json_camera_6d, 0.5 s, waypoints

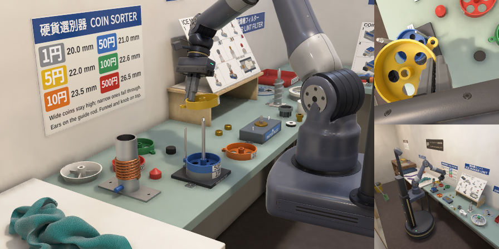R 8 -81 1385, -19 98 -10, -80 -9 60, 2. Base. Camera 586, -1 -94 -33
{"arm": {"position": [0.008, -0.081, 1.385], "rotation": [-0.576, -0.196, -0.794, -0.795, -0.092, 0.599], "gripper": 0.002}, "base": [0.000, 0.000, 0.000]}

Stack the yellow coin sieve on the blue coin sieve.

{"arm": {"position": [0.029, -0.066, 1.319], "rotation": [-0.853, -0.322, -0.410, -0.369, -0.184, 0.911], "gripper": 0.000}, "base": [0.000, 0.000, 0.000]}
